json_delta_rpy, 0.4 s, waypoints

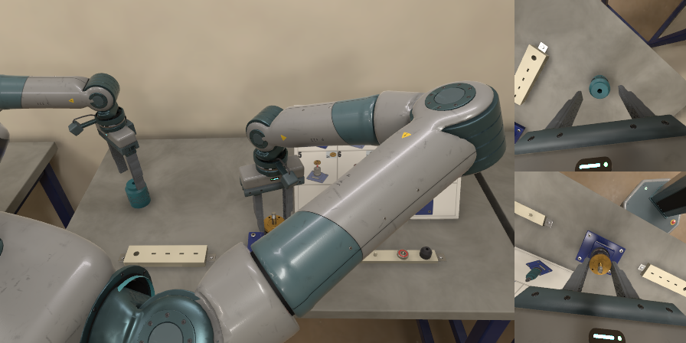R 500 -206 959, 0 0 -100, -56 83 0, 51. L 564 223 948, 0 0 -100, 48 88 0, 87. Base. Camera -99 -412 1654, 71 28 -65, 32 -94 -6

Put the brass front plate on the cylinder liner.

{"right": {"position": {"x": 0.5, "y": 1.2, "z": -4.6}, "rotation": {"roll": -0.1, "pitch": 0.1, "yaw": 0.0}, "grip": 0.32}, "left": {"position": {"x": 0.1, "y": 0.1, "z": -0.1}}, "base": {"forward": -0.1, "left": -0.1, "turn_left": 0.0}}
